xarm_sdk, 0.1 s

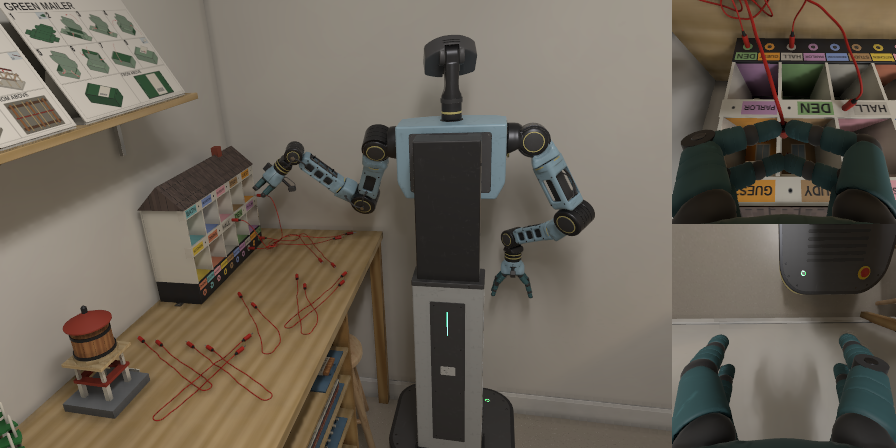R 265 -199 658, 0 0 -100, 0 100 0, 112, tips 19 -66 131, 19 66 131, -19 66 131, -19 -66 131. L 123 708 1084, 0 72 -69, -100 0 0, 2, tips 19 8 108, 19 -10 109, -19 -5 107, -19 5 107. Base. Camera -1611 -127 1681, 89 28 -36, 27 -96 -8
right.set_servo_cartesian([264.9, -199.4, 658.2, -179.9, -0.1, -180.0])
right.set_gripper_position(850)
right.move_thumb(18.6, -65.9, 131.1)
right.move_index(18.6, 65.7, 131.2)
right.move_middle(-18.6, 65.7, 131.2)
right.move_ring(-18.6, -65.7, 131.2)
left.set_servo_cartesian([123.5, 707.6, 1083.5, 179.8, 46.0, -90.1])
left.set_gripper_position(15)
left.move_thumb(18.5, 8.4, 108.5)
left.move_index(18.6, -9.7, 108.6)
left.move_middle(-18.6, -5.5, 107.4)
left.move_ring(-18.6, 5.3, 107.4)
base.move(0.0, 0.0, 0.0)

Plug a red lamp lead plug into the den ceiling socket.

left.set_servo_cartesian([121.8, 711.2, 1072.8, 180.3, 45.7, -90.2])
left.set_gripper_position(0)
left.move_thumb(18.5, 2.0, 104.0)
left.move_index(18.6, 1.3, 100.5)
left.move_middle(-18.6, 1.8, 101.9)
left.move_ring(-18.6, -2.0, 101.5)
base.move(-0.2, 0.0, 0.0)
